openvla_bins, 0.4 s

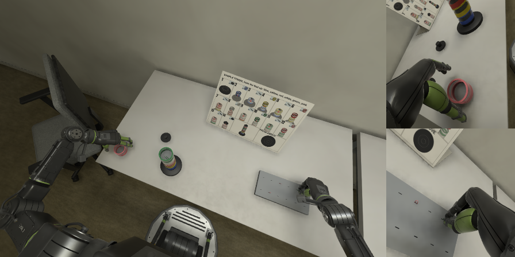R 489 275 780, 0 44 90, 35 -84 41, 0, tips 15 37 125, 17 50 125, 6 43 74, -10 40 66, -21 39 60. L -374 94 869, 0 43 90, -96 24 -11, 96, tips 15 12 123, 24 -106 124, 6 -106 126, -10 -40 66, -21 -39 59. Base. Camera 877, 0 -44 -90

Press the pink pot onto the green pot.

81 101 95 132 108 84 0 129 136 125 129 122 125 128 128 124 128 128 124 129 128 125 128 128 128 128 128 128 255 128 128 128 128 128 128 128 128 128 128 128 128 128 128 128 128 128 128
